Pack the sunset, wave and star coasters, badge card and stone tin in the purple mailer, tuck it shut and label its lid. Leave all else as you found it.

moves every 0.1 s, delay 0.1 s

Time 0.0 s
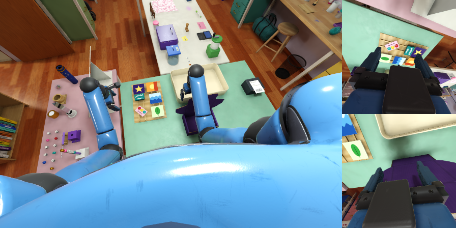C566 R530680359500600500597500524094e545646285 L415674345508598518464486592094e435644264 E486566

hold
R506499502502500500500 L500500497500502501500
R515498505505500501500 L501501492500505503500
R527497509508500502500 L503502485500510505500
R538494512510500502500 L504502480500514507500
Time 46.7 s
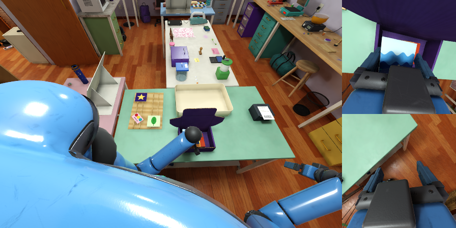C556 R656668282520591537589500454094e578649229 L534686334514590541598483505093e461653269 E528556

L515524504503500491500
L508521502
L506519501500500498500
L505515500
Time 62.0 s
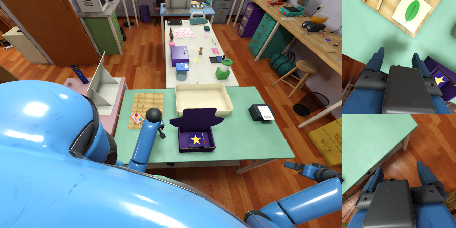C556 R656668282520591538589500454094e579649230 L469682343490598516591503541079e457652261 E528556

L456511526499493503500
L458511529500492502500
L461512532502492502500
L464513534502492502500
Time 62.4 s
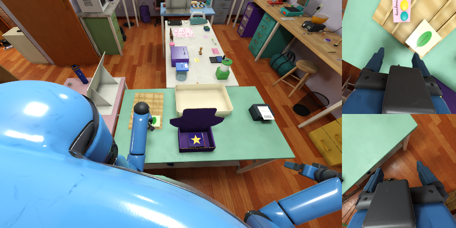C556 R656668282520591538589500454094e579649230 L451687355486598515586505551079e458653270 E528556

L467514538503491501500
L470514540505491501500
L476512536505492501500
L482510531505493500500
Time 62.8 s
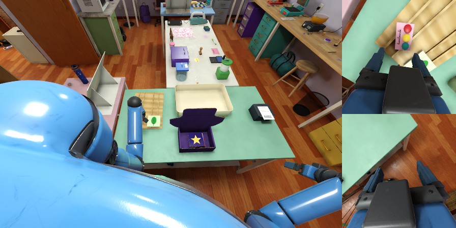C556 R656668282520591537589500454094e579649229 L438693371483597517579503562079e457651283 E528556

L488507524504495500500
L492505517503497500500
L497503509
L499501502501499500500
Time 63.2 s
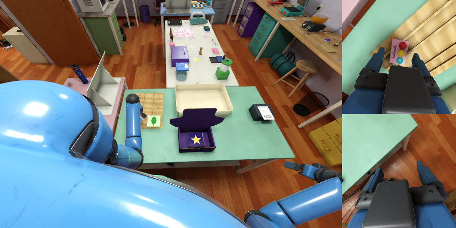C556 R656668282520591537589500454094e579649229 L435695379482596520575500566079e456650289 E528556

hold
hold
L501511501
L501521501500500501500
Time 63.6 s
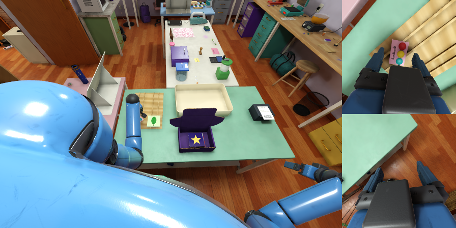C556 R656668282520591538589500454094e579649230 L435697379482596521575500566079e456650289 E528556

L501519500
L501512500
L500507500
L500504500
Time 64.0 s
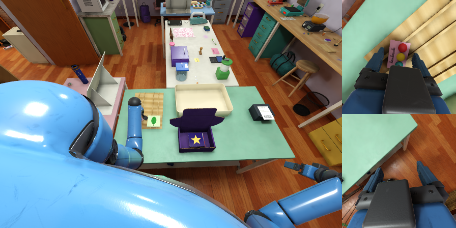C556 R656668282520591537589500454094e579649229 L435704379481596521575501566079e456650288 E528556

hold
hold
L500500500500500500466
hold
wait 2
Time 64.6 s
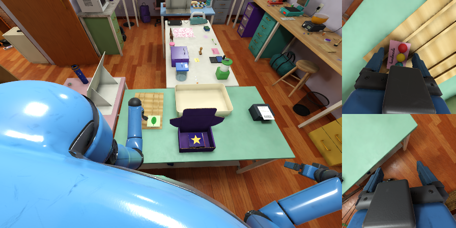C556 R656668282520591537589500454094e579649230 L435704380481596521575501566077e456650288 E528556

hold
hold
hold
L499496499
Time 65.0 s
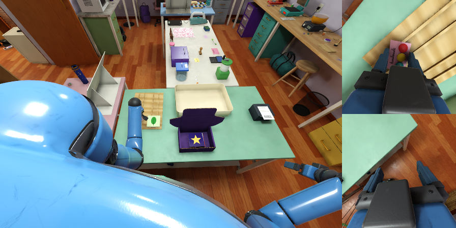C556 R656668282520591537589500454094e579649230 L435704380481596521575500566054e456650288 E528556

L499492499
L500486500
L500483501
L500488500
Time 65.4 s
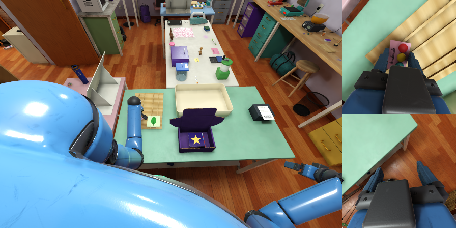C556 R656668282520591537589500454094e579649230 L435699379481596521575500566054e456650288 E528556

L500496500
hold
hold
L508483487499505498500
L516468473497510497500
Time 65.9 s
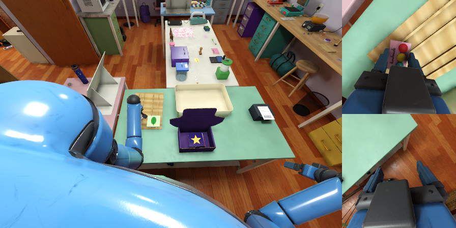C556 R656668282520591537589500454094e579649229 L435697379482596520576501566054e456651287 E528556

L524469464497510497500
L529477460497508498500
L534483460498507498500
L537487462499507498500
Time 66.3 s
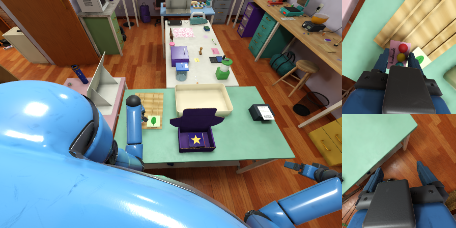C556 R656668282520591537589500454094e579649230 L447685363488597520584500554054e458653274 E528556

L540490464499507499500
L543492467499507499500
L546494470499507498500
L548496472500507498500
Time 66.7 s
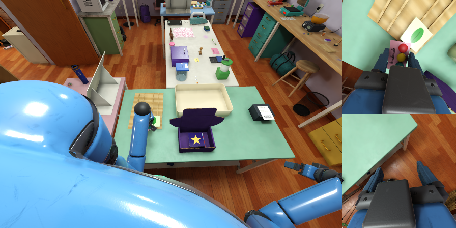C556 R656668282520591537589500454094e579649230 L465680348491598520589499545054e457653262 E528556

L550498475500507499500
L551500478500506499500
L553501482500506499500
L554502485500507499500
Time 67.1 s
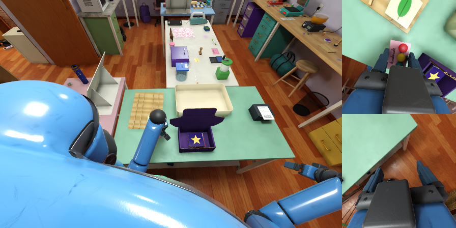C556 R656668282520591537589500454094e579649230 L487680338494597521593498536054e454652262 E528556

L554504488500507499500
L555506491501507499500
L555508494501507500500
L555509497501507500500
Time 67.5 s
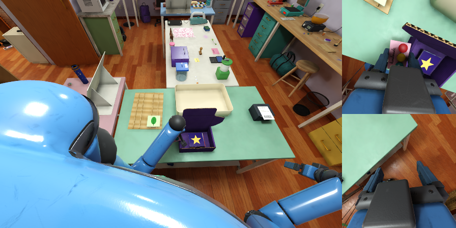C556 R656668282520591537589500454094e579649230 L510682334496597523596498526054e460653269 E528556

L555512499501508500500
L553514501502509500500
L544516503502509500500
L534517504502508500500
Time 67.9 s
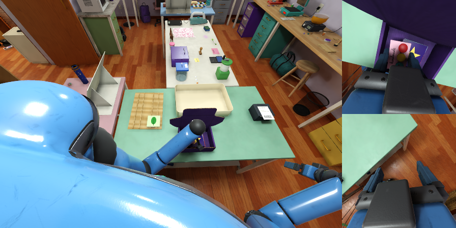C556 R656668282520591537589500454094e578649229 L533687334497596526599499514054e471651276 E528556

L522516504501507500500
L512514502501506500500
L504513501501504500500
L501511500
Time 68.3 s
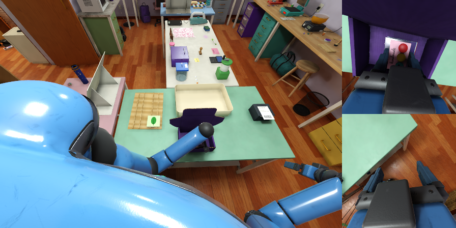C556 R656668282520591537589500454094e578649230 L541694335499596528600500505054e474651278 E528556

L500508500
L500506500500500500515
hold
hold
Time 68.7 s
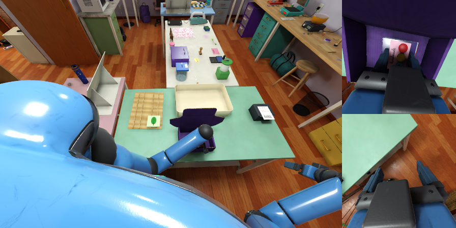C556 R656668282520591537589500454094e579649230 L541697335499596528600500504054e474651277 E528556

hold
hold
hold
hold
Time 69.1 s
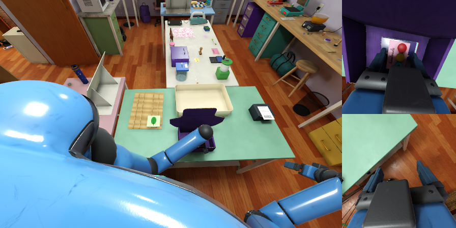C556 R656668282520591537589500454094e579649230 L541697335499596528600500504069e474651277 E528556

L500497500
L500492500
L500486500
L500482500
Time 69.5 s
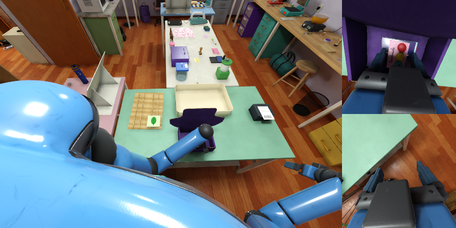C556 R656668282520591537589500454094e579649230 L541694335499596528600499504069e474651278 E528556

L500477500
L500475500
L500483500
hold
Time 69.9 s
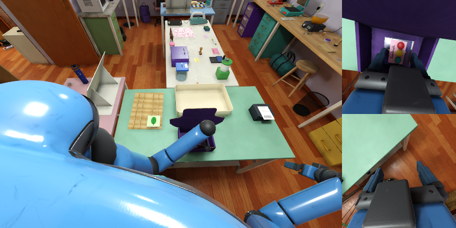C556 R656668282520591537589500454094e579649230 L541685335500596528600499504069e476650279 E528556

hold
hold
L500487500
L499477500
L497482499501503500500
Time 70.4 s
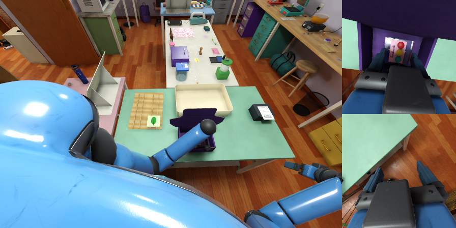C556 R656668282520591537589500454094e579649229 L542681335500596528600499504069e477650279 E528556

L493491497502507500500
L488493496503511500500
L485492495504513499500
L484492495504514499500
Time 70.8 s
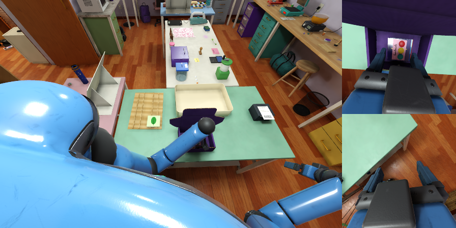C556 R656668282520591537589500454094e578649230 L538677334504595532600499491069e471651276 E528556

L484492495504515499500
L485492494505515499500
L485492494505515499500
L487493495504513499500
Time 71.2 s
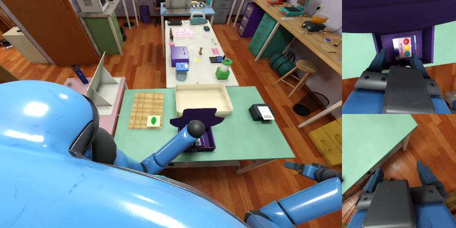C556 R656668282520591537589500454094e579649230 L531673331513592536595499469069e461653270 E528556

L489494496503510499500
L491495497502508500500
L494497498502506500500
L497499499
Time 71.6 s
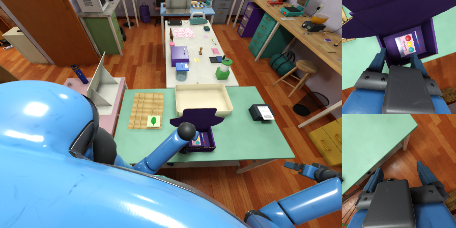C556 R656668282520591538589500454094e579649230 L526670330520591538589500455069e456653266 E528556

hold
hold
hold
B499496503
B496490508
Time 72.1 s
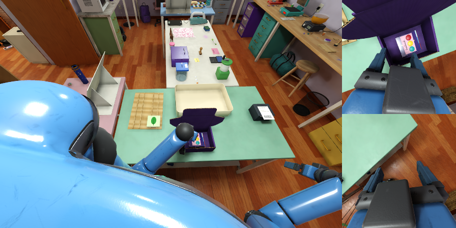C556 R656668282520591537589500454094e579649229 L526670329520590538589500454069e456653265 E528556

L501499499 B493483514
B490477519
B488471523
B487466527
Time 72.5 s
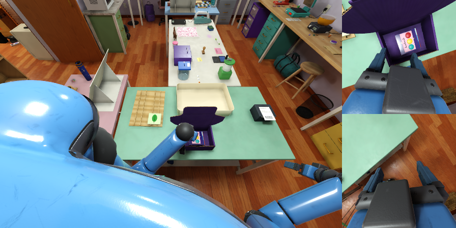C556 R656668282520591537589500454094e580649228 L526670329520590538589500454069e457653264 E528556

B486462531
B484459534
B483457535
B483455536
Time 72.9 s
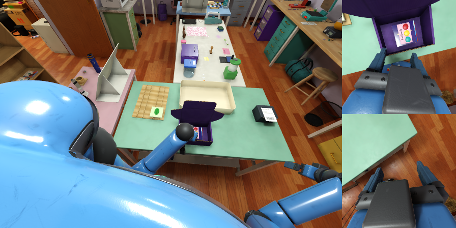C556 R656668282520591537589500454094e580649228 L526670329520590538589500454069e457653263 E528556

B483456536
B484457535
B485459532
B486463530
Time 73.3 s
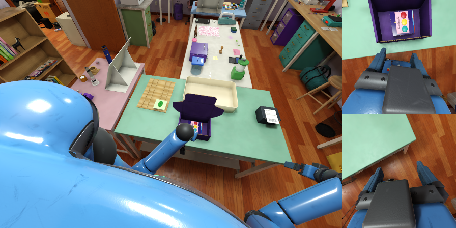C556 R656668282520591538589500454094e580649229 L526670330520590538589500454069e457653264 E528556

B487468527
B489473522
B491479517
B494486512
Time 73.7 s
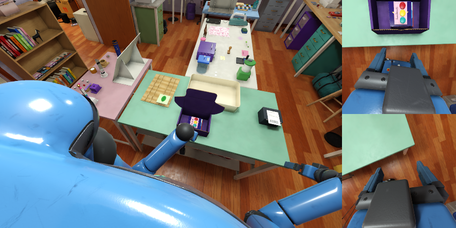C556 R656668282520591538589500454094e579649230 L526670330520590538589500454069e456653265 E528556

B497493506
hold
hold
hold
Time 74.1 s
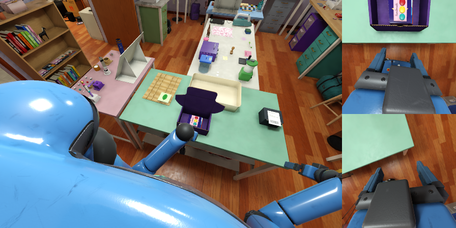C556 R656668282520591538589500454094e578649230 L526670330520590538589500454069e455653266 E528556

hold
hold
R494498508500496500460 L497498508501503499467
R487495519501492500460 L492498518501507498500
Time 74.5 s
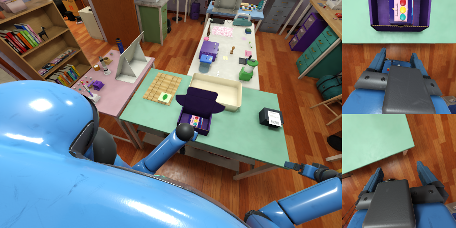C556 R655668282519591538589500454094e578649230 L526670330520590538588500453069e455653266 E528556

R479492531501488501460 L487497529501511496500
R473491539502485501500 L484496537502514495500
R471490541502484501500 L483495539503516495500
R472491541502484501460 L484495539503516495500
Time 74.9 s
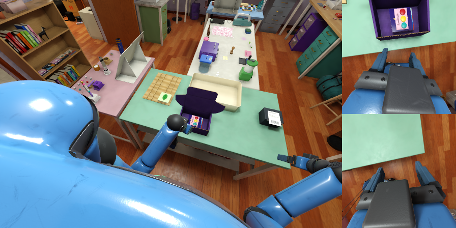C556 R646664296511590542596501472073e579648234 L520669343533588535578496438047e458653267 E528556

R472491540502483501470 L485495538503515495500
R472490540502483501500 L486495538503515495500
R472490540502483501500 L486495537502516495500
R471490540502483501500 L486496537502516495500
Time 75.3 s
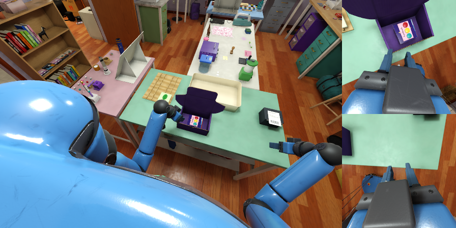C556 R633660314499589546600503498036e581645243 L513667360548583528560493421036e461652278 E528556

R471490540502483501500 L487496536503515495500
R472491539502483501500 L487496535503516495500
R472491537503483501500 L489495533502516495500
R472491537503483501500 L490495532502516495500
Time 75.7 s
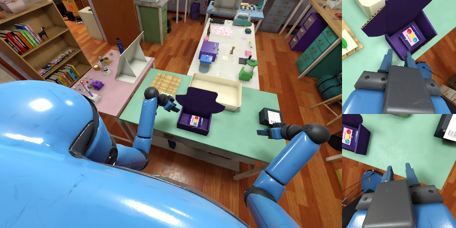C556 R620656332485588546597504524036e583641252 L507665376560578518538492408036e462649295 E528556

R473492537502483501500 L491497530503516494500
R473492536502483501500 L492498528503516494500
R473493535502482501500 L494498526502516495500
R474493533502482501500 L496499523502516495500
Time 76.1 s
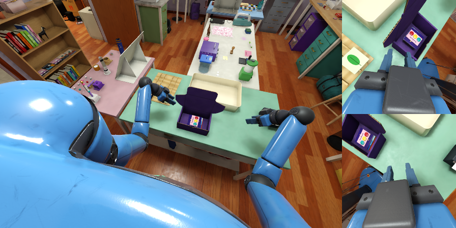C556 R610654346474586543589504546036e584636261 L504664388569572506516493402036e460644307 E528556

R475494531502482501500 L498500519503516495500
R475495529502482501500 L500500515503516495500
R477497527503482501500 L502502511502516495500
R478498525503482501500 L503503507502515495500
